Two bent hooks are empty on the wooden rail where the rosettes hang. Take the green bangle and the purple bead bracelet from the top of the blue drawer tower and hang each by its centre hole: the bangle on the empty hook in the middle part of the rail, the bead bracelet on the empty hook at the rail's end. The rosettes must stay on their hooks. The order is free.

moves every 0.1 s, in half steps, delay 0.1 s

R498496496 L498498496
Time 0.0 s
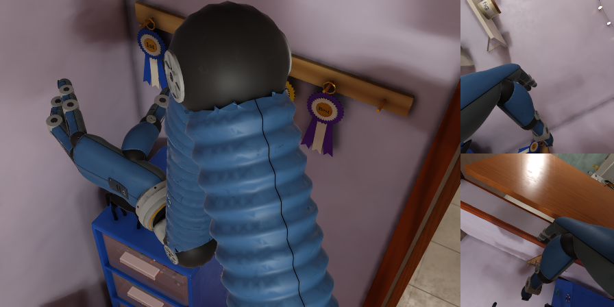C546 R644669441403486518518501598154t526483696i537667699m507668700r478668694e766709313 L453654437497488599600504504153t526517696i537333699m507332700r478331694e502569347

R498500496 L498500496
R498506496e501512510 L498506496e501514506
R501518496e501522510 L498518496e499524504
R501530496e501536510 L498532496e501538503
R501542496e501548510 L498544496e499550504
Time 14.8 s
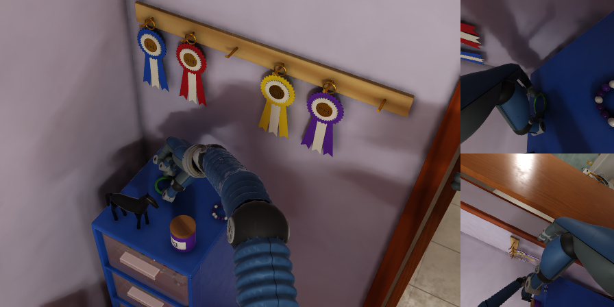C546 R644729441403486518518501598154t526483696i537667699m507668700r478668694e766769312 L459803514443582494510500401033t528466683i530387682m511429602r482432591e518693391

L507408493504494493500
L511392491510488485500
L514382490516484477500
L518380488521478468500
L521384487525476466500
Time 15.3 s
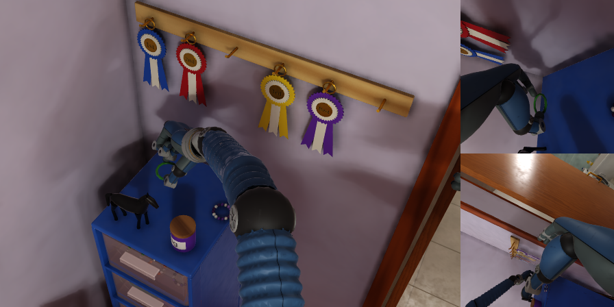C546 R644729441403486518518501598154t526483696i537667699m507668700r478668694e766769312 L461784513450586497517506402033t527466683i530387682m511428602r481431590e519679387

L524390485526476465500
L524396485526474465500
L527398485525474464500e481436463
L528398483525474464500
L531400482525474464500
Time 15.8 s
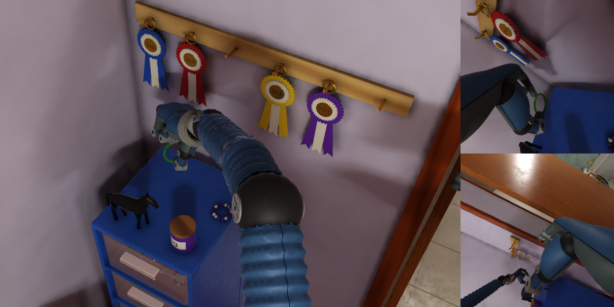C546 R644729441403486518518501598154t526483696i537667699m507668700r478668694e766769312 L467764512471595508536518408033t527466683i530387682m511428602r481431590e519660378

L534400482525476464500
L537402481525476464500
L537402481525476464500
L538404482525474464500
L537404484525476464500
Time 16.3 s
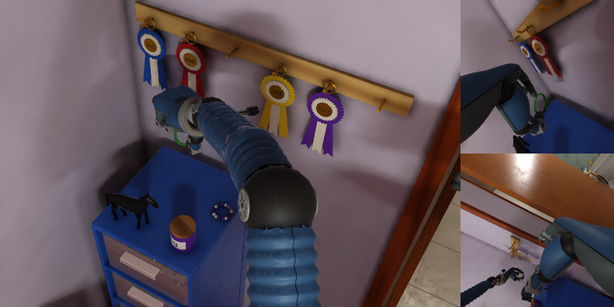C546 R644729441403486518518501598154t526483696i537667699m507668700r478668694e766769313 L475745509492597523555523420033t527466683i530387682m511428602r481431590e521646369

L538406487523476465500
L537406489523476465500
L537404491526476465500
L539404492526476465500
L540402498524478468500
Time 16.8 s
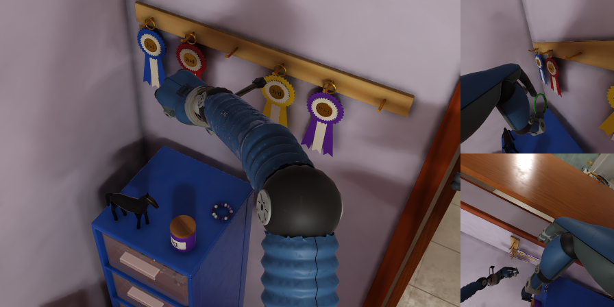C546 R644729441403486518518501598154t526483696i537667699m507668700r478668694e766769313 L484726509509591541573522436033t527466683i530387682m511428602r481431590e527635359

L540400505519480472500
L538404511513486480500e508490488
L534412518508492488500e497498498
L527424521e491504506
L520438521502500497500e491510513
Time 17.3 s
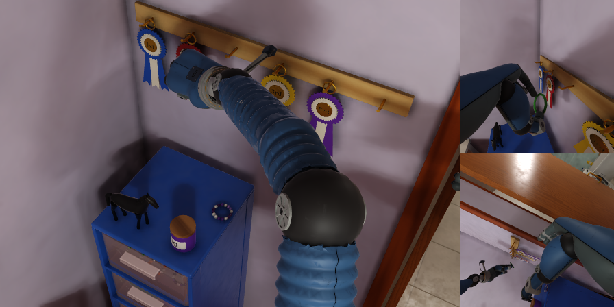C546 R644729441403486518518501598154t526483696i537667699m507668700r478668694e766769313 L493707512517583552583516447033t527466683i530387682m511428602r481431590e532630353

L512456515
L506474506
hold
hold
L498496496
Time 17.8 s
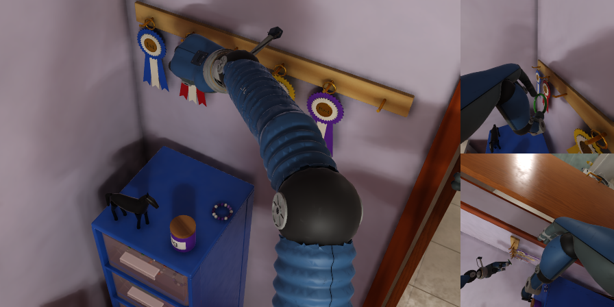C546 R644729441403486518518501598154t526483696i537667699m507668700r478668694e766769313 L495700515518583553583516447033t527466683i530387682m511428602r481431590e531630353

hold
L500496500
L508488513
L515480527
L524474543
L529476551
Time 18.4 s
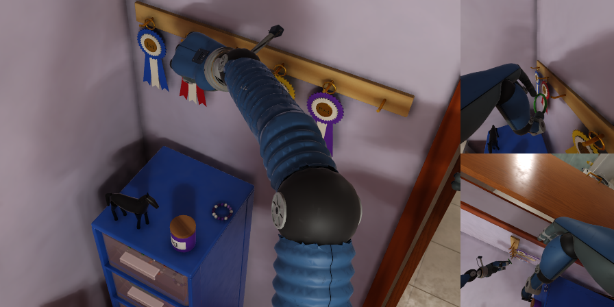C546 R644729441403486518518501598154t526483696i537667699m507668700r478668694e766769313 L496699516518583553583515447033t527466683i530387682m511428602r481431590e531631355

L529488551
L526500547502500501500
L519516532
L513524521
L504526508
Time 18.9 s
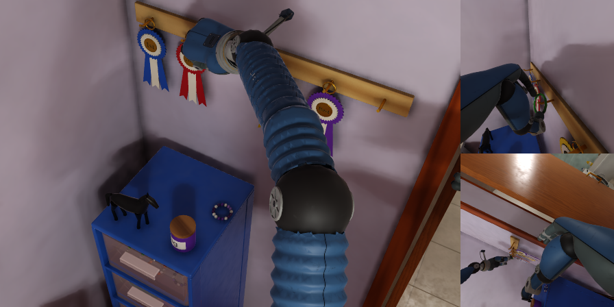C546 R644729441403487518518501598154t526483696i537667699m507668700r478668694e766770313 L502698527518584552583515447033t527466683i530387682m511428602r481431590e531639363

L502524501
L498516496
hold
hold
hold
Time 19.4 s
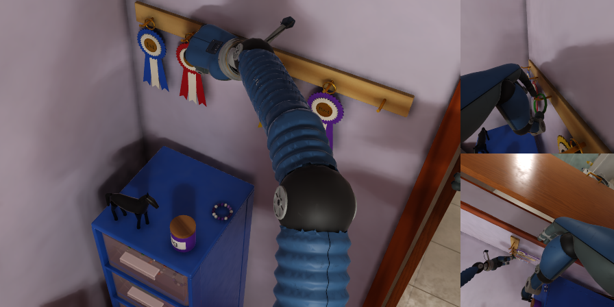C546 R644729441403486518518501598154t526483696i537667699m507668700r478668694e766769312 L502703528518583553583516447033t527466683i530387682m511428602r481431590e533641364

L499494494t500495499i501505498
L497492493t500499500i500501500
L495484487t499501502i499499502
L490478476t500503505i499498505
L480478458t498504507i498495509m500501502r500501502
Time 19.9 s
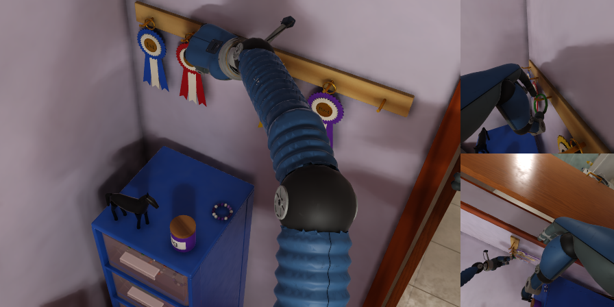C546 R644729441403486518518501598154t526483696i537667699m507668700r478668694e766769313 L502702528518583553583516447034t527467684i529386683m511428602r481431590e533640364

L472484445t499505511i497489516m500501508r500502507
L475490452t500507510i498491512m500500509r501504510
Lt505505506m500500510r501503511
Lt504501502m500500509r501501508
Lt502501501m500501507r500500505
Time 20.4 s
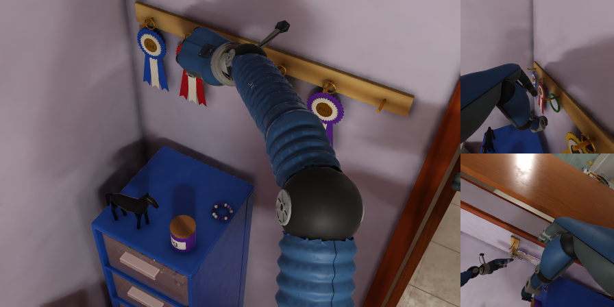C546 R644729441403486518518501598154t526483696i537667699m507668700r478668694e766769313 L499699520518582554583516447048t529476698i526374700m511429613r482435602e533634358

hold
Lt497501500m500501502
Lr500500501
hold
L496494492
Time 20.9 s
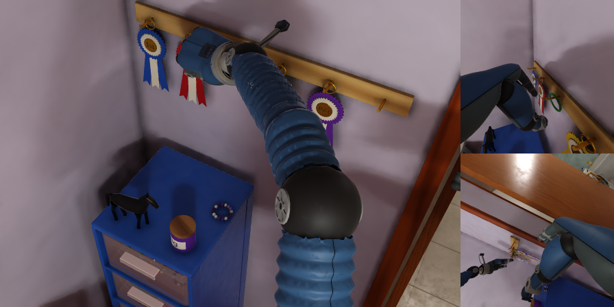C546 R644729441403486518518501598154t526483696i537667699m507668700r478668694e766769313 L499700520518583553583516447048t527477698i526374700m511430619r482435606e533634358

L494494494
hold
hold
hold
hold
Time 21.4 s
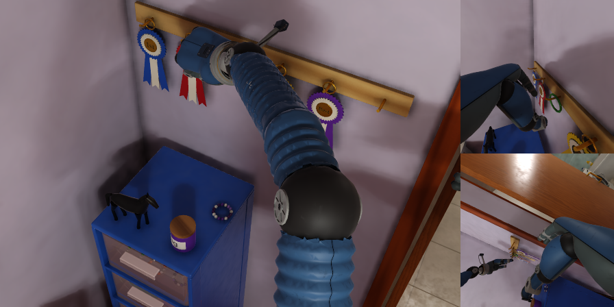C546 R644729441403486518518501598154t526483696i537667699m507668700r478668694e766769313 L498699520518583553583516447048t527476698i526374700m511430619r482435606e532633357

L497498491t499498500i500501500
L487500472t501494494i502509487
L476508450500502500500t502489487i503512482
L467524424498506503500t503490486i502506491
L464544411494512506500t501493500i499500508m500500498r500500498
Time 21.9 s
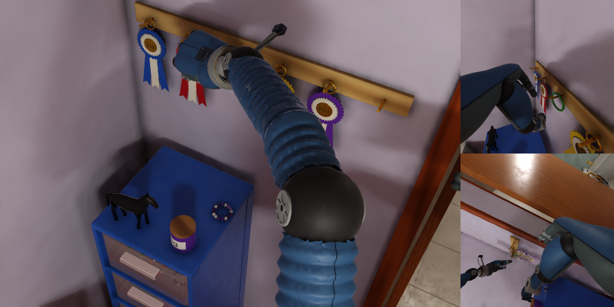C546 R644729441403486518518501598154t526483696i537667699m507668700r478668694e766769313 L496700516518583553583516447032t529466689i529386684m511430619r482435606e533631355

L471570411491522510500t500502503i501500497m500499500r500501500
L482590420486532514500t500500491i501502491
L493604435482538517500t500499488i501500491r500500501
L503610449480542518500t499496495i500502501m500500499r500499499
L511612459480542518500t500490498i501509499m500501495r500500496
